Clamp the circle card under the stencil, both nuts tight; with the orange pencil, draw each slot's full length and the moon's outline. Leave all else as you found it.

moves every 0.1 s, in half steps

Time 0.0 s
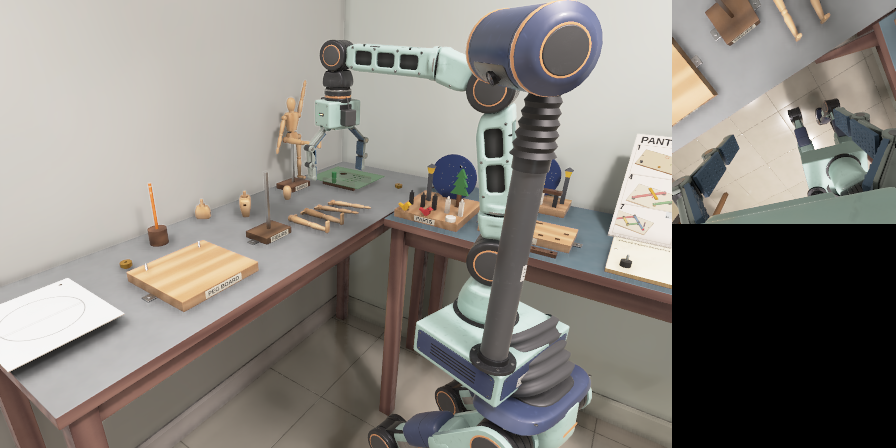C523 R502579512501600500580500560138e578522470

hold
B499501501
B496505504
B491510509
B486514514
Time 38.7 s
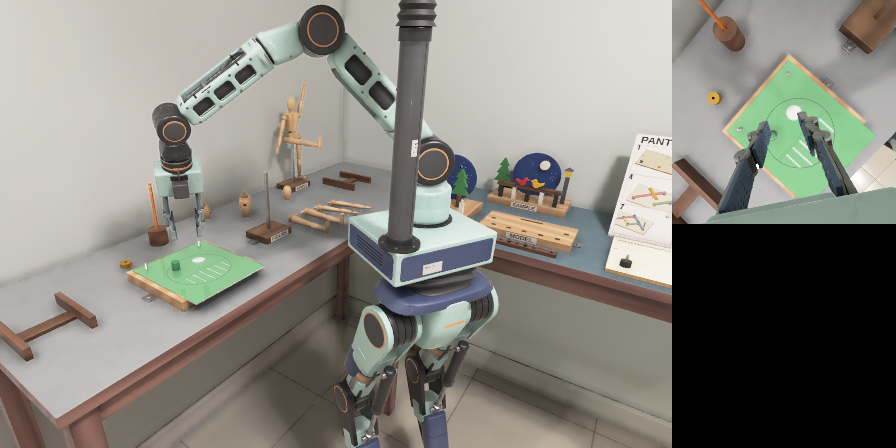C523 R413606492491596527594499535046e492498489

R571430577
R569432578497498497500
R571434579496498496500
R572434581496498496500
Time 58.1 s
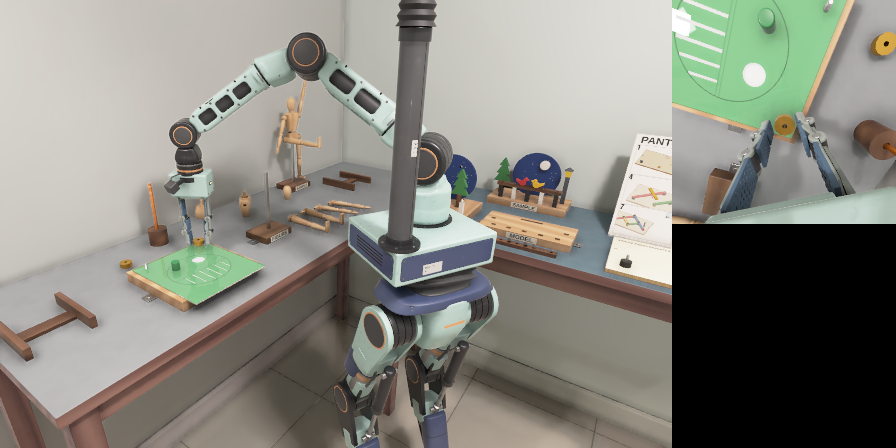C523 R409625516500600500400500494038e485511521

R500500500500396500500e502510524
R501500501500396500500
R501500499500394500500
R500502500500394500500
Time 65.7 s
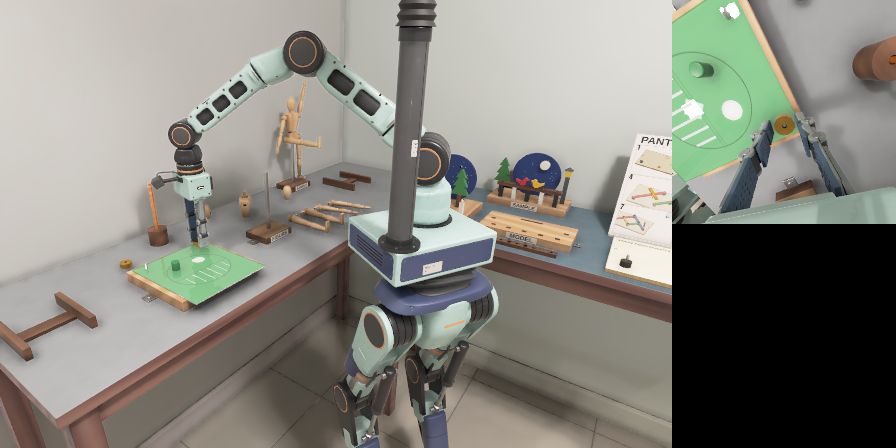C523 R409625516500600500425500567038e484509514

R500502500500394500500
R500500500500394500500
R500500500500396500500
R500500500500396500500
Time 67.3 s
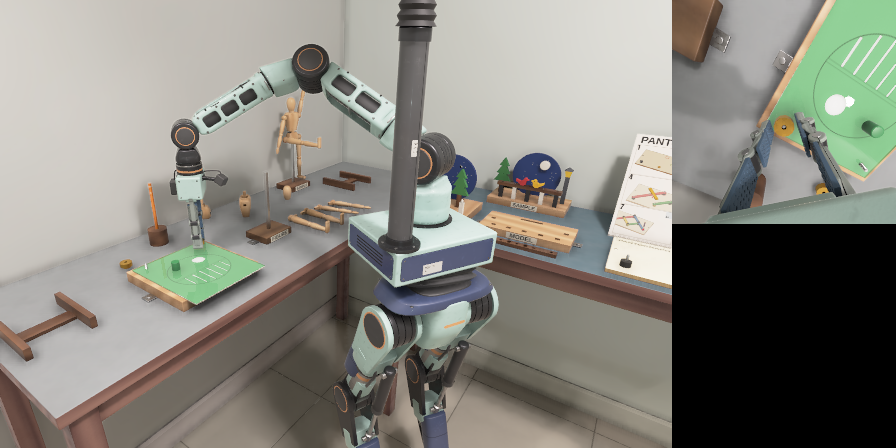C523 R409625516500600500516500401038e486518534

R500500500500514500500
R500500500500550500500
R500500500500588500500e498482473
R500500500500606500500
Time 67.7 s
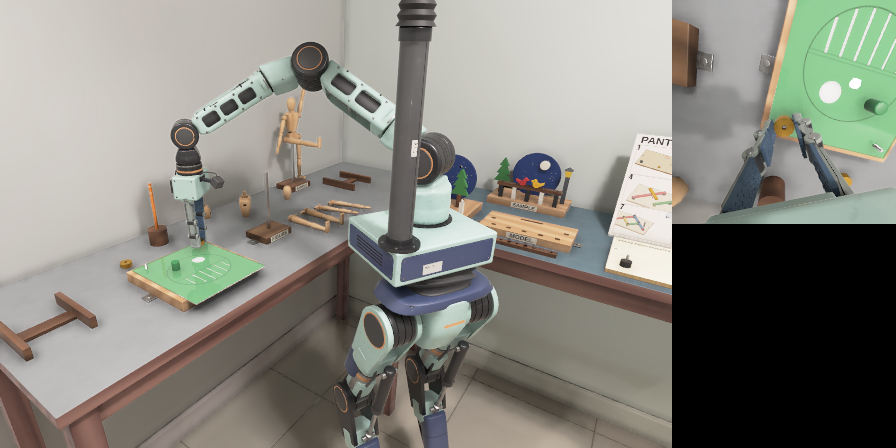C523 R409625516500600500480500402029e486516531

R500500500500606500500
R500500500500608500500
R500500500500608500500
R501500501500606500500
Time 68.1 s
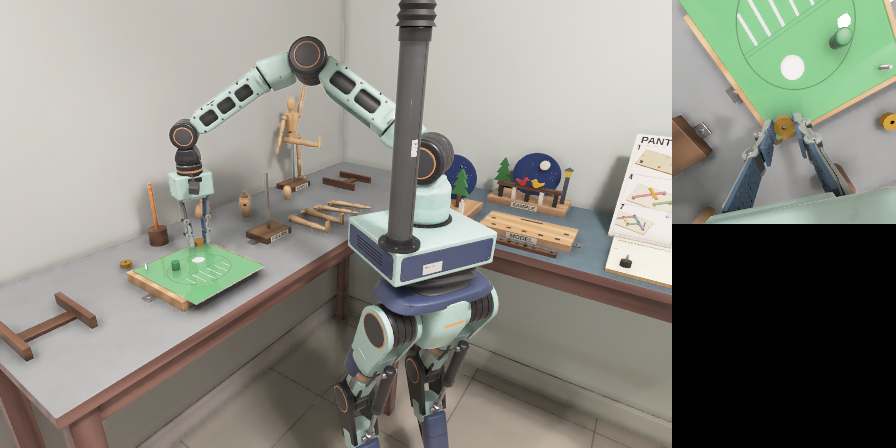C523 R409625516500600500415500447029e485513525

R501500501500606500500
R501500501500606500500
R501500501500608500500
R501500501500608500500
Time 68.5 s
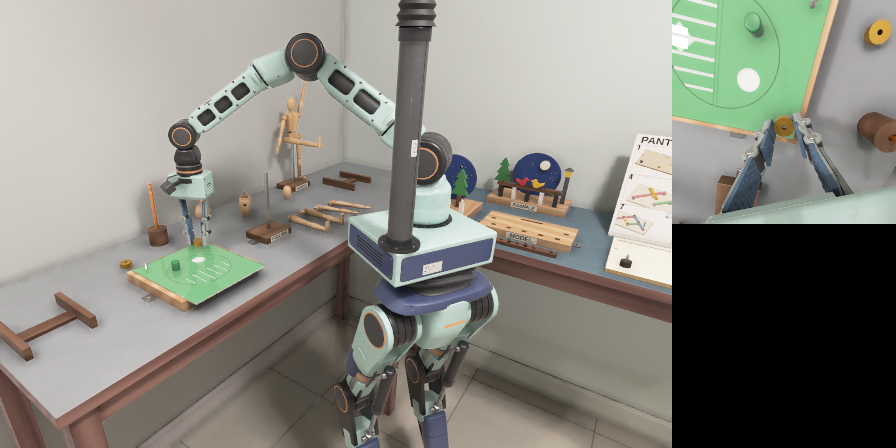C523 R409626516500600499403500524029e484511519

R501500501500608500500
R503500500500606500500
R503498500501608499500
R503498500501606499500e494494459
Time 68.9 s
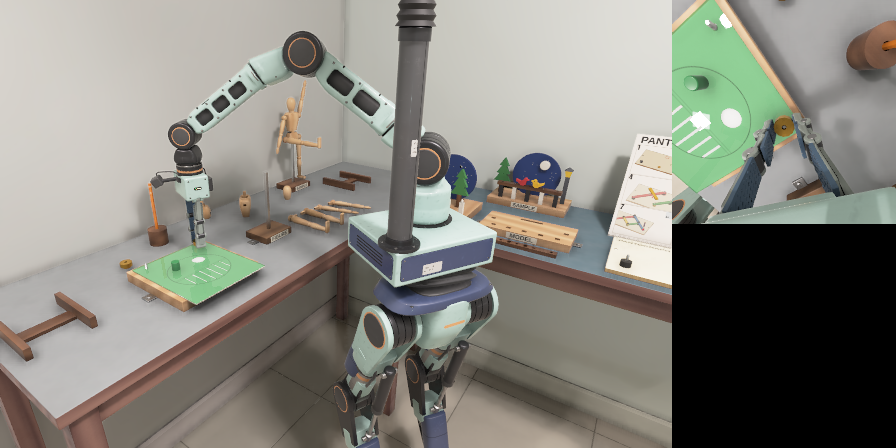C523 R409626516500600499451500587029e483509512

R503498500500606500500
R503498500499608499500
R503498500499608499500
R504498498499606499500
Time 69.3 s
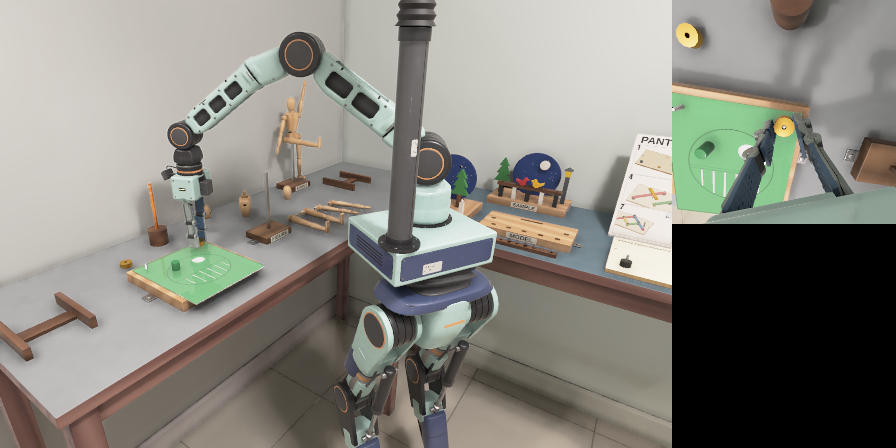C523 R409626516500600500529500596029e482508505

R503498497499606499500
R503498497499608499500
R503498497499608499500
R503498497499608499500
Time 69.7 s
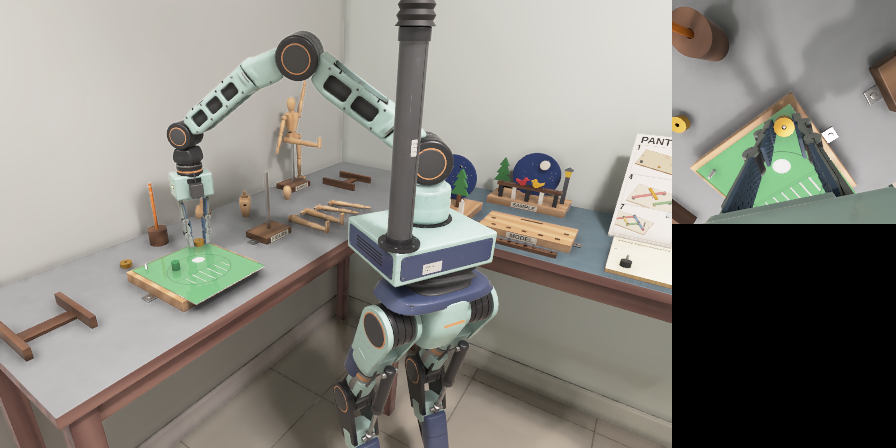C523 R409626516500600500589500545029e481509498

R503498497499608499500
R501498496500608500500
R501498496500606500500e494510462
R501498496500608500500
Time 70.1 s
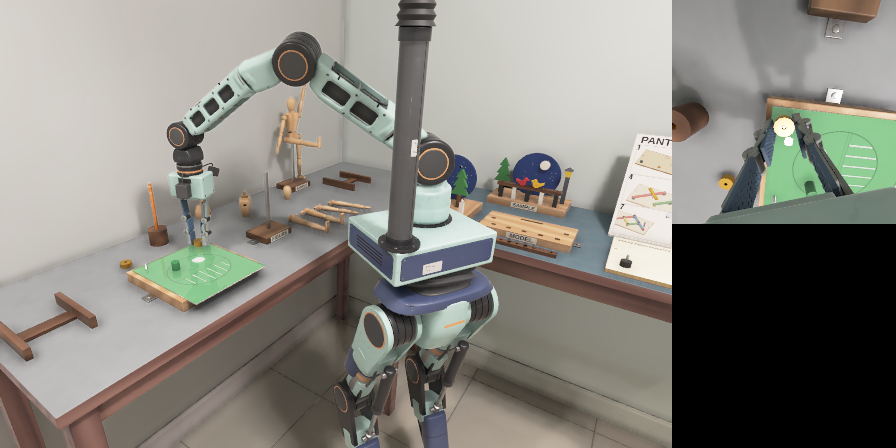C523 R409626516500600500594500466029e480511491

R500498497500604500500
R500498497500596500500
R501498499500584500500
R501498499499578499500
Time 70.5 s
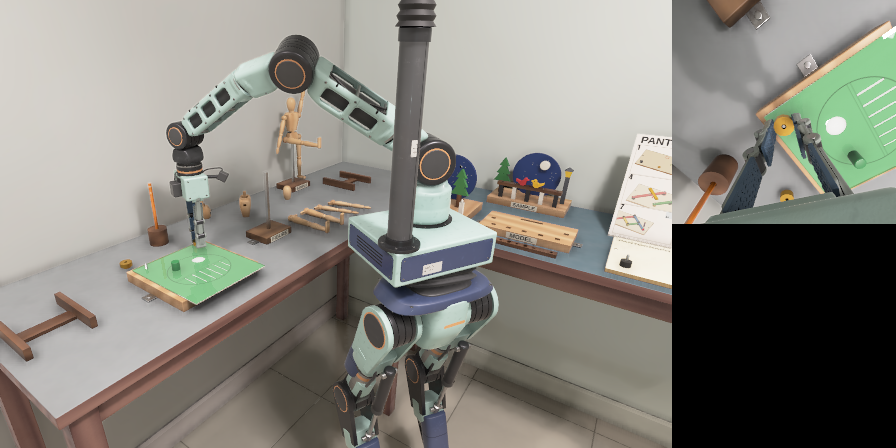C523 R409626516500600500550500413028e479513485

R501498499499576499500
R501498499500576500500
R501498499500574500500
R501498499499556499500
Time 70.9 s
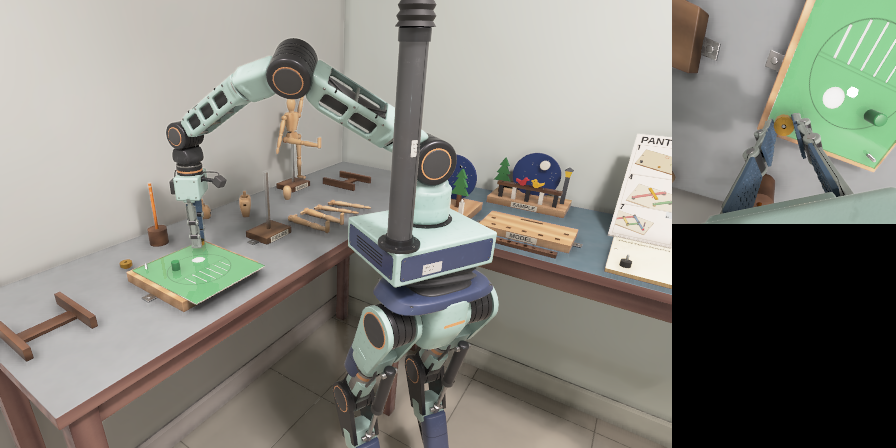C523 R409626516500600500497500400027e478515481

R501498499499538499500
R501498499500530500500
R501498499500528500500
R501498499500528500500
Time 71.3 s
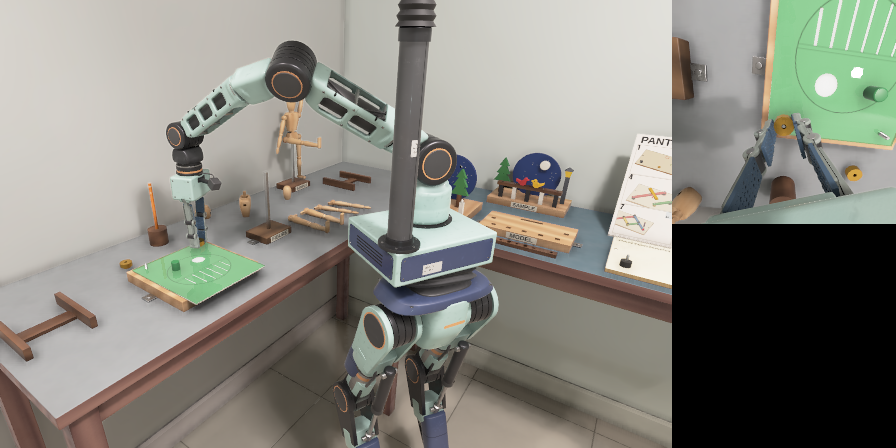C523 R409626516500600500474500403027e478516479

R500500500500494500500
hold
hold
hold
hold
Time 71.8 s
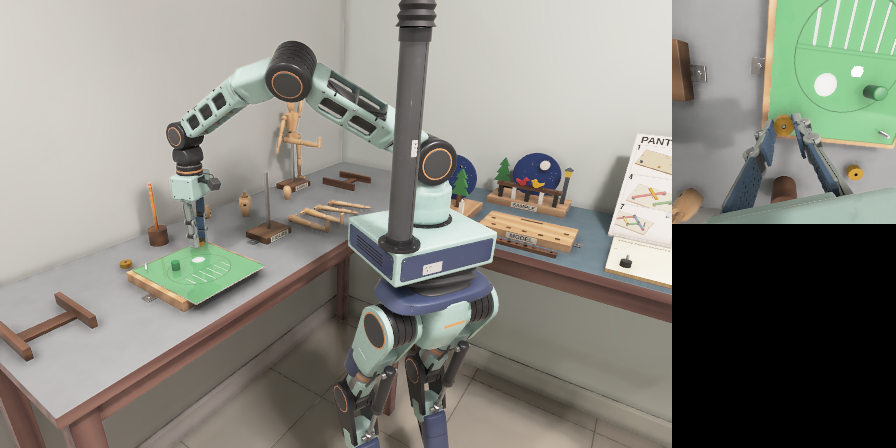C523 R409626516500600500475500403027e478516479

R500500500500496500513
hold
hold
hold
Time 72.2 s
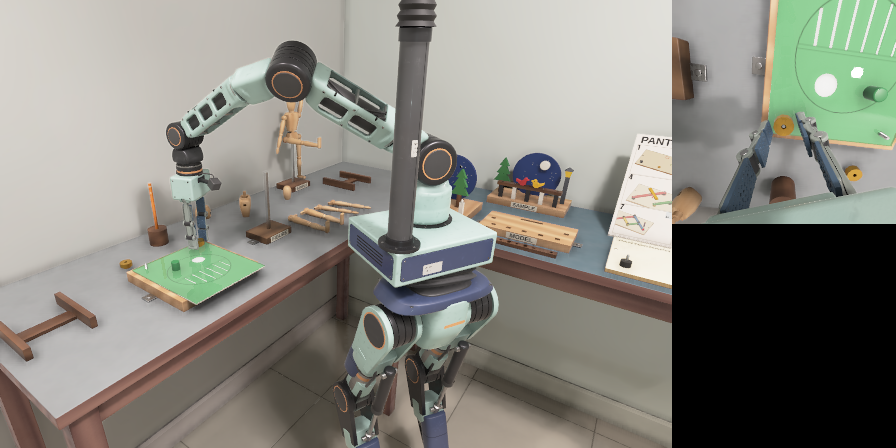C523 R409626516500600500476500403041e478516480

R500492500
R500466500500498500500
R500446500500492500505
R500448503500476500500
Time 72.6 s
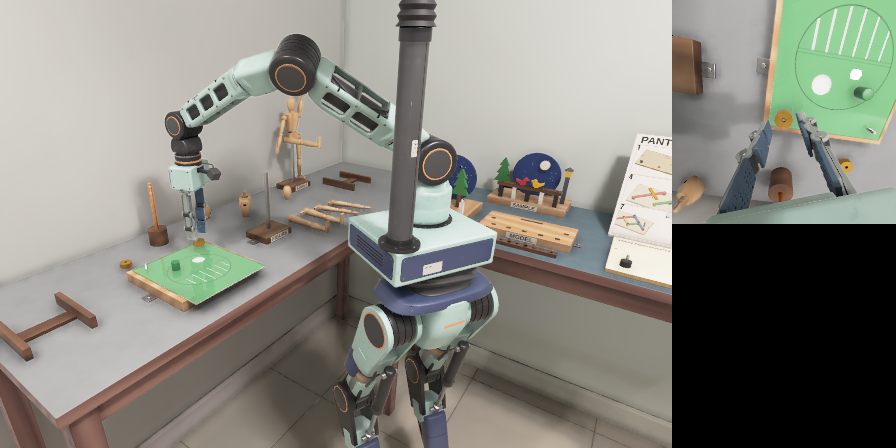C523 R409618516500600500481500402045e480513480

R497464506500458500500
R493484507500440500500
R492496509500426500500
R492502509500416500500
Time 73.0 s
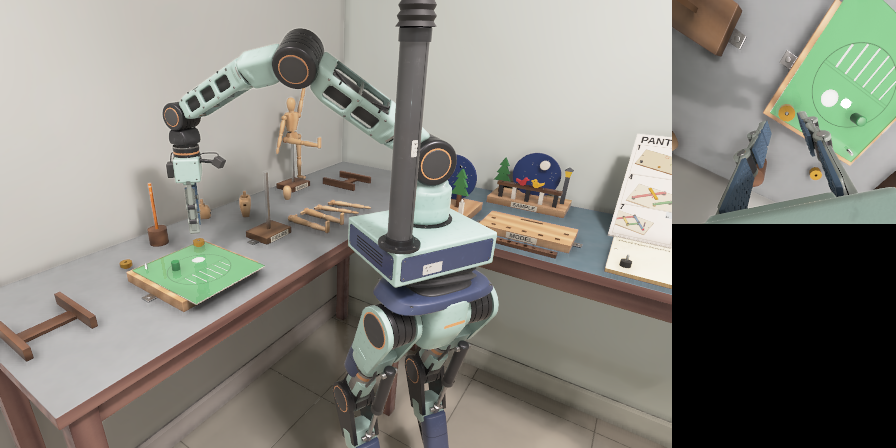C523 R407615518500600500529500404046e481510484

R492502512500408500500
R492500512500404500500
R490500510500402500500
R490502510500404500500
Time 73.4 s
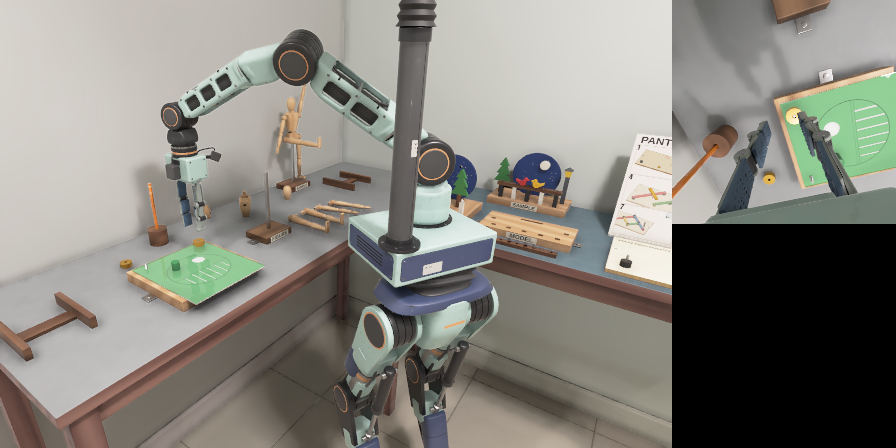C523 R405615520500600500585500447046e481510491

R490502510501404501500
R492502512501402501500e498502523
R490500510500404500500
R490502510500402500500
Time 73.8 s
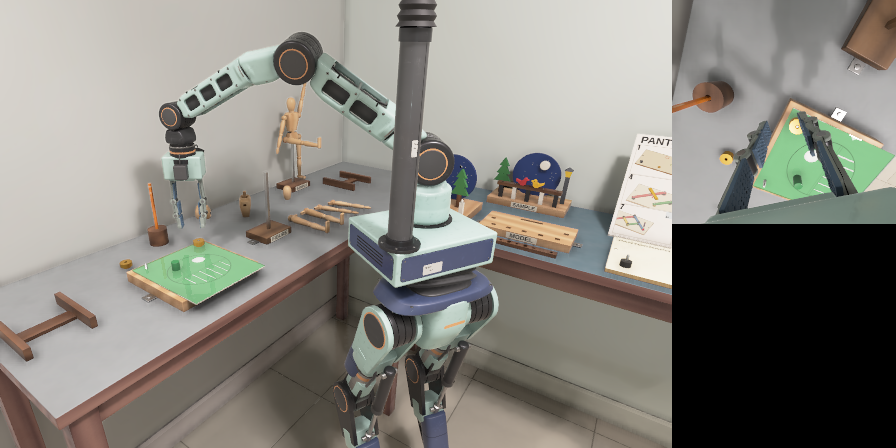C523 R403615522500600500598500517046e481510497

R492502512500402500500
R493500510500404500500
R492500509500406500500
R492502509500414500500
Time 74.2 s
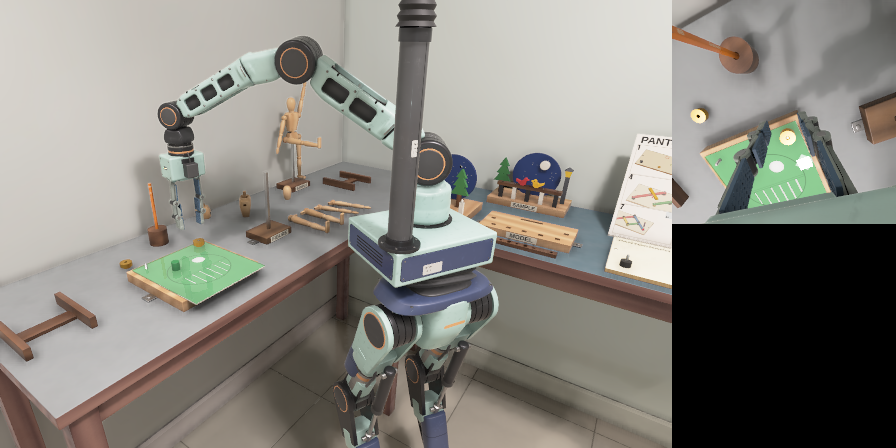C523 R402615524500600500563500577046e480511504

R492502509500426500500
R495502506500442500500
R496500504500454500500
R497500503500466500500
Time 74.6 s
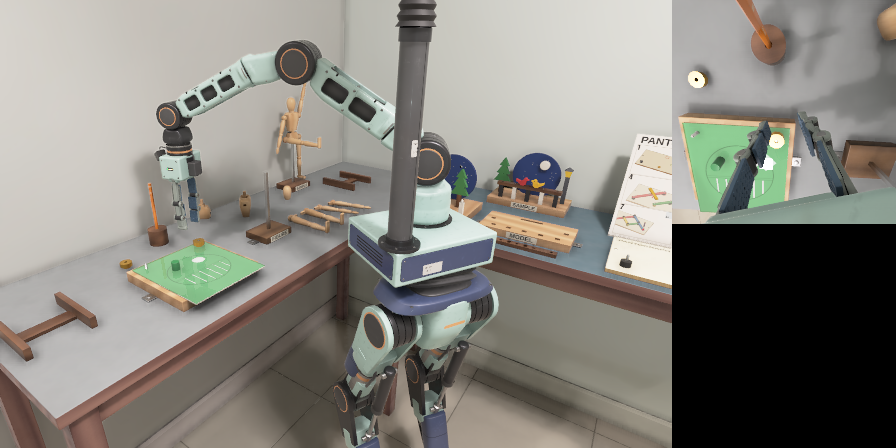C523 R400616526500600500527500596046e480513508

R497500503500478500500
hold
R500500500
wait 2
B500501500
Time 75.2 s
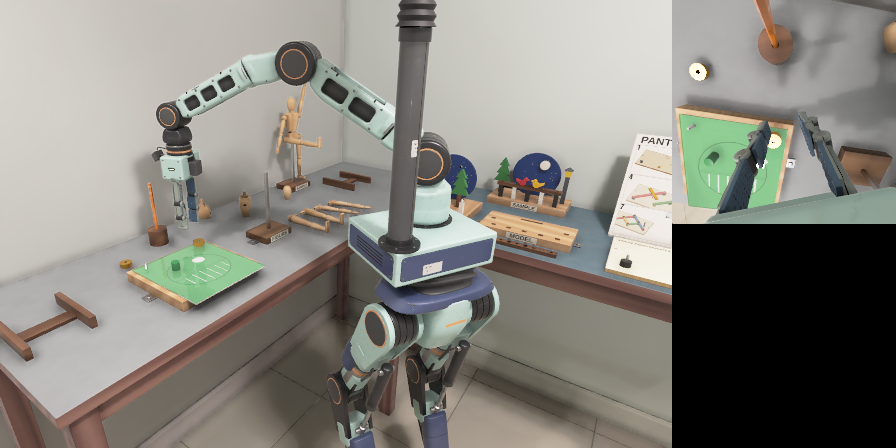C523 R400616526500600500521500598046e480513509

B498504500
B496510500
B493517500
B491523500
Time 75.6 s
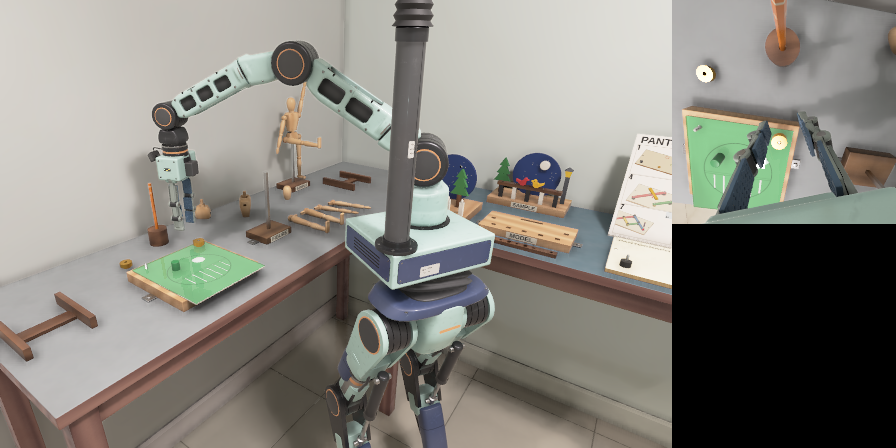C523 R397616523500600499521501598046e477513506

B489528500
B487531500
B486533500
B486534500
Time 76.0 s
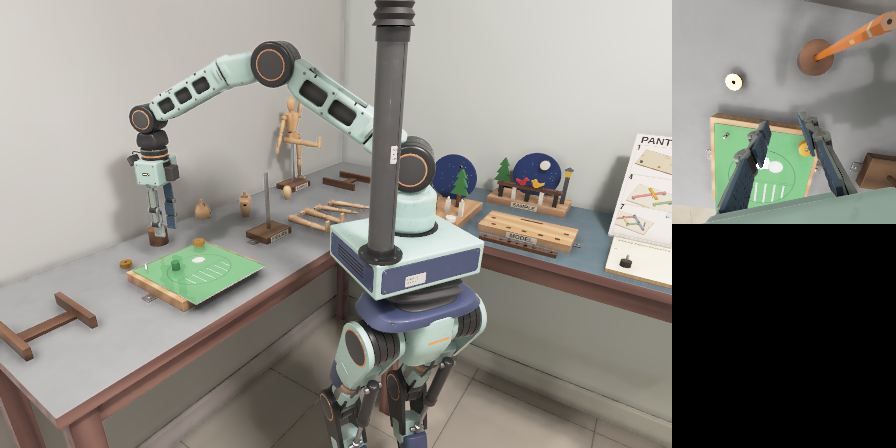C523 R388616512500600500521500598046e467513496

B486534500
B487533500
B488531500
B489527500
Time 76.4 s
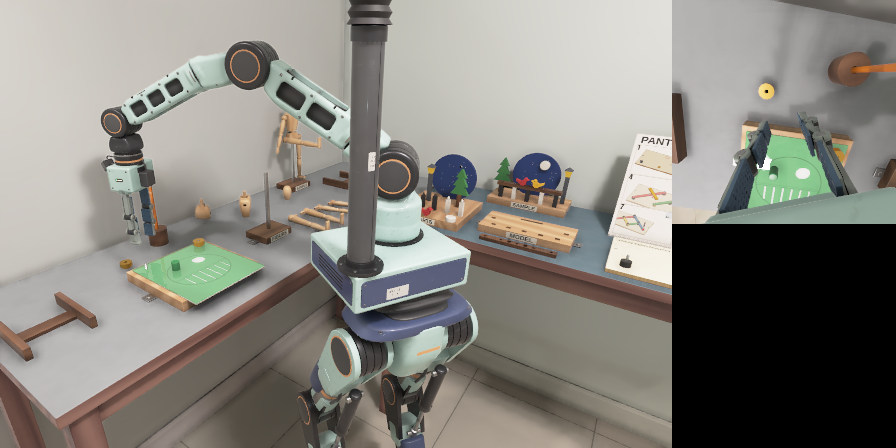C523 R377616501500600500521500598046e457513484

B491523500
B493517500
B496511500
hold
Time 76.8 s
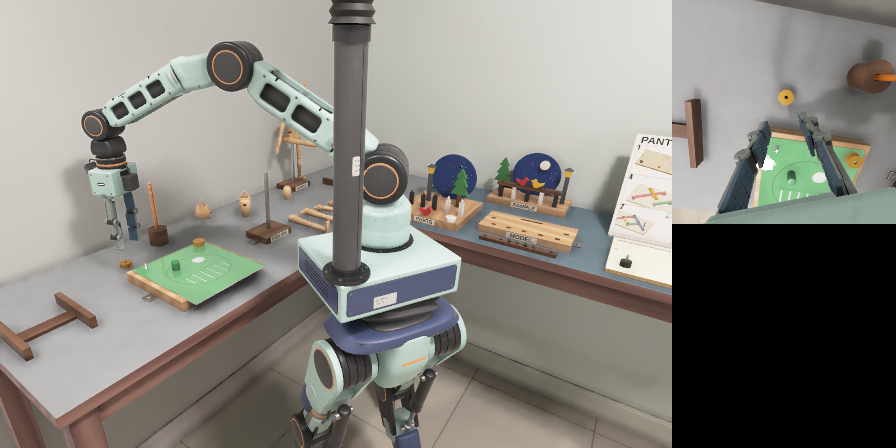C523 R371616495500600500521500598046e451513478

hold
hold
hold
hold
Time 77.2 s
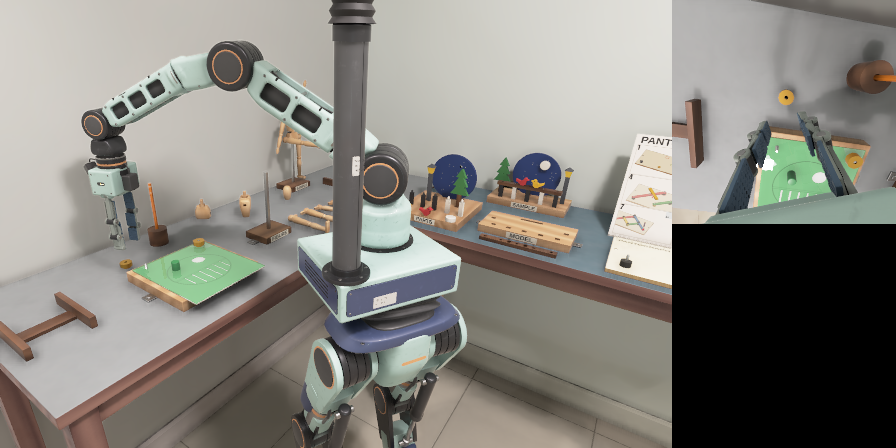C523 R371616495500600500521500598046e451513478

R488522510
R474546519500502500500
R472564521
R477562516501502501500
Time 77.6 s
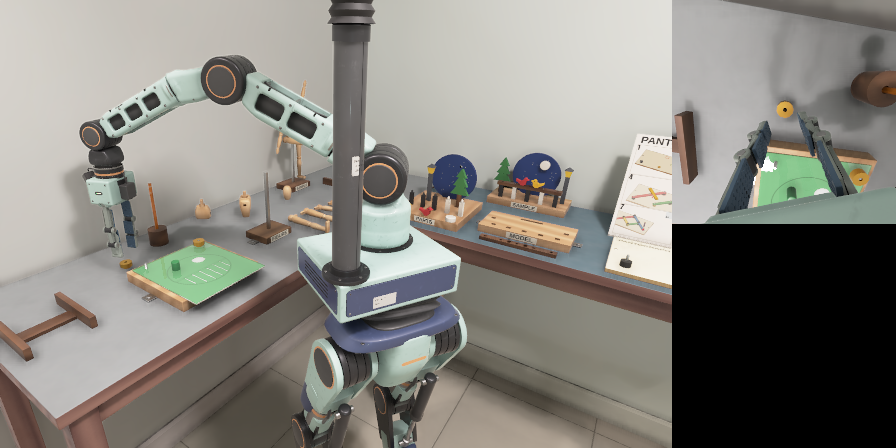C523 R367624498501600499522500598046e446521480

R486554509
R496548504
R500528500
hold
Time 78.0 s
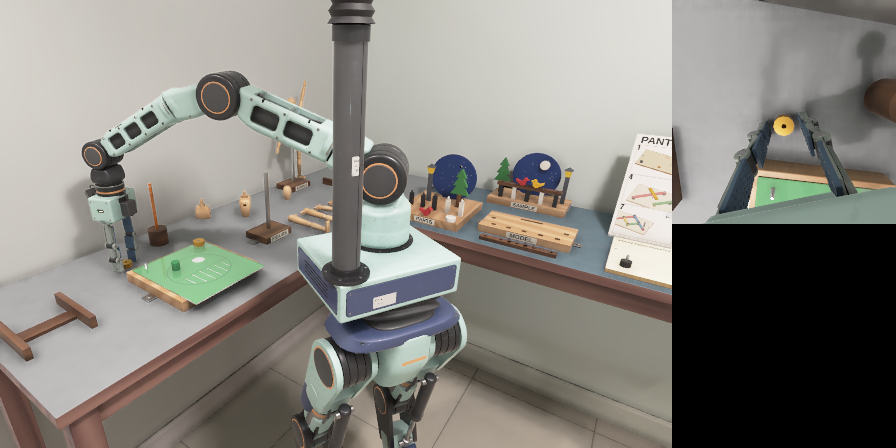C523 R365634499500600500522500598046e443528481

hold
R499498501500500500460
R499500501500500500460
R500500500500500500460
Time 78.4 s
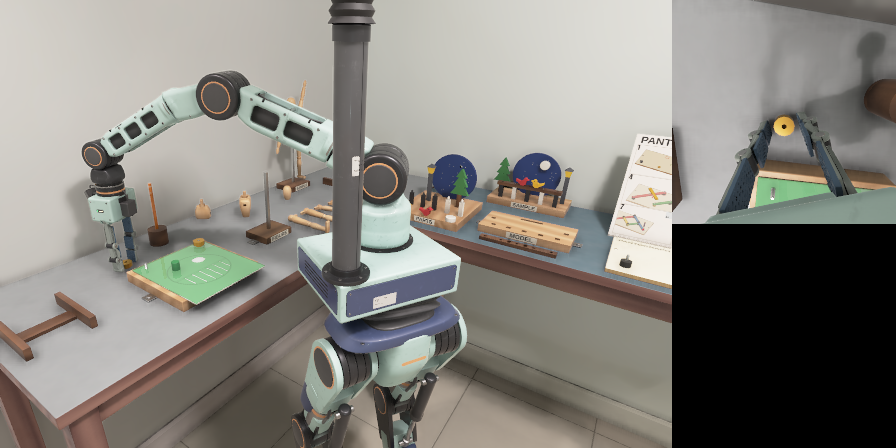C523 R365634499500600500522500598039e443528481

R501500499500500500461
R500500500
hold
hold
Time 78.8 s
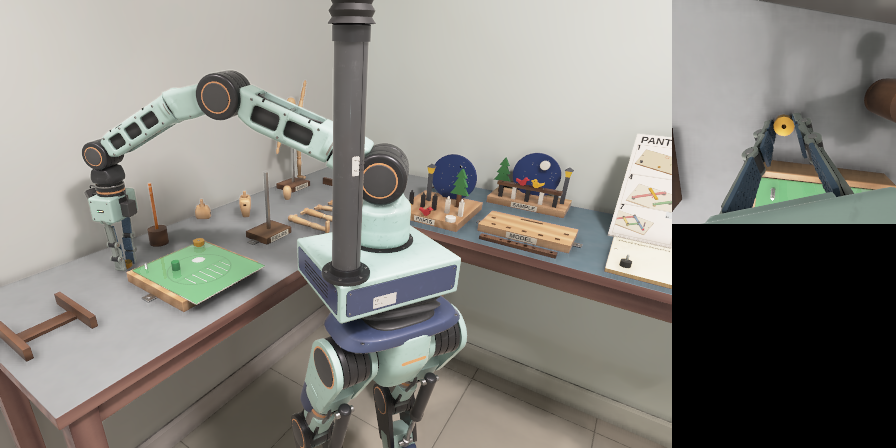C523 R365634499500600500522500598029e443528481

hold
R500472500
R501448499500496500500
R506446497500478500500
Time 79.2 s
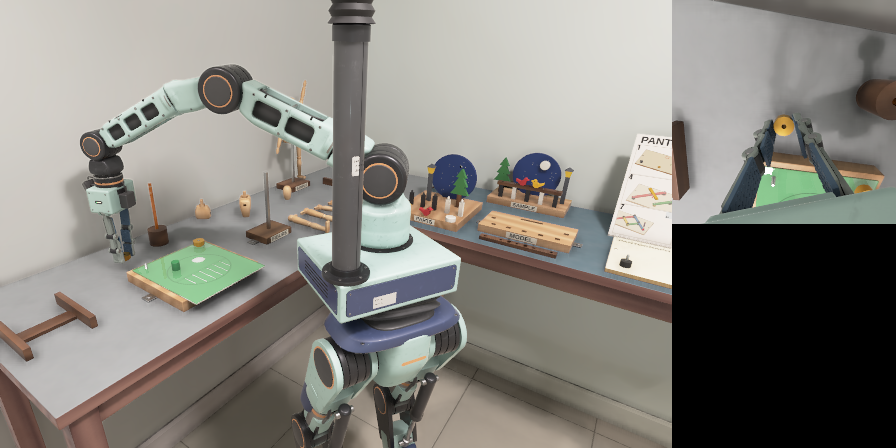C523 R365627499500600500519500598029e445524481

R508462494500460500500
R511476491500444500500
R514488488500432500500
R516492485500418500500
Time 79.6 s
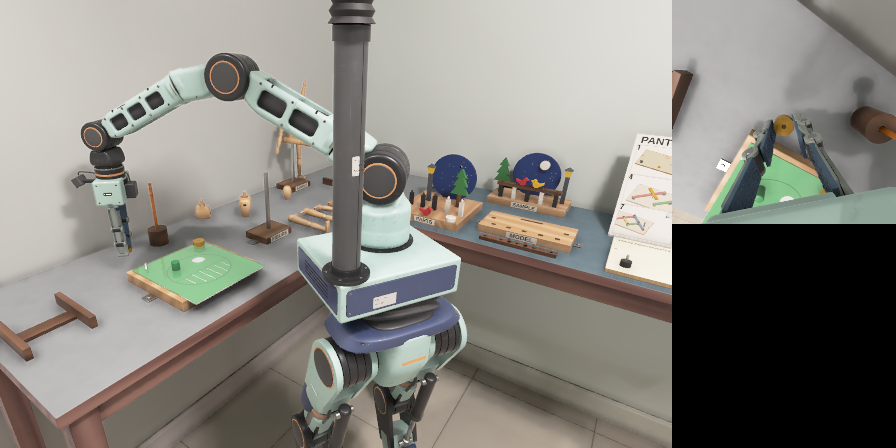C523 R368622497499600500474500596029e448519482

R518490487501412499500
R519488485501408499500
R519488485499404499500
R519490485499406499500
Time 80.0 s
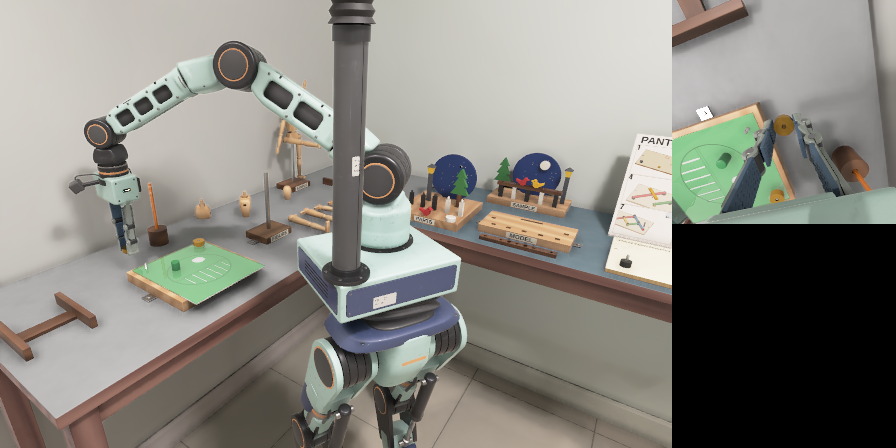C523 R372620494500600500418500557029e452515486

R519490485500406500500
R521490484500406500500
R519488485500404500500
R519488485500404500500
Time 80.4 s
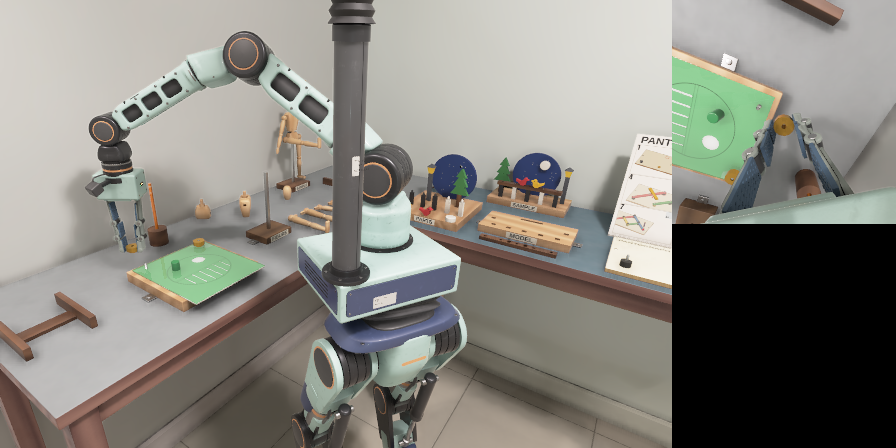C523 R376617491500600500401500489029e456511490

R519490485500406500500
R518490484500404500500
R519490485500404500500
R519490485500406500500e515490514
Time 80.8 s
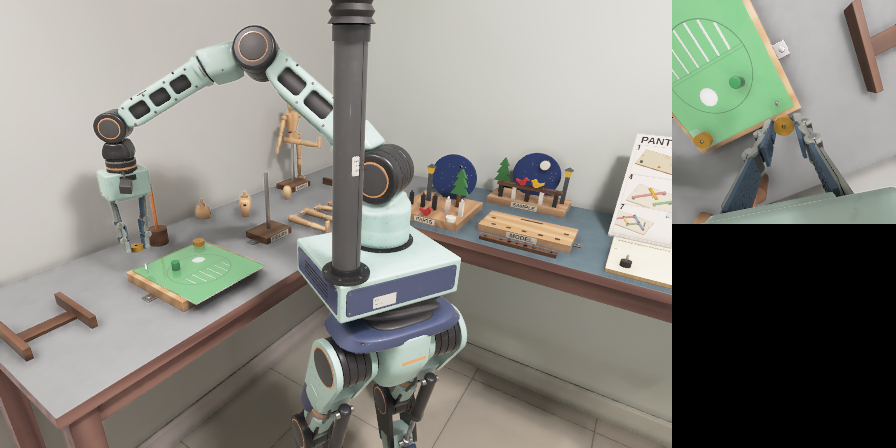C523 R380615487500600500433499426029e460509495

R518490487500408500500
R515490487500418500500
R515492490500426500500
R511498491500440500500
